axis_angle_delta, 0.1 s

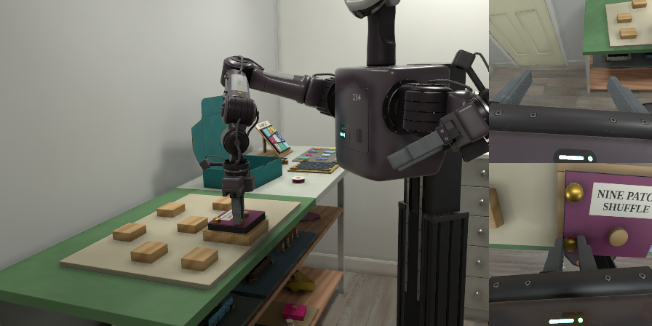R 420 -84 82, 0 0 -100, -52 -85 0, 19. L 318 501 332, 76 -42 -49, -58 -78 -23, 110. Base. Camera 738 1137 491, -26 -94 -20, -96 28 -5

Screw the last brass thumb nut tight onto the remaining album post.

right position: 0.1 -0.1 -0.1; rotation: 0.01 -0.01 -1.00 27.5; gripper: 0.0
left position: 0.1 0.0 0.0
base: 0.0 0.0 0.0
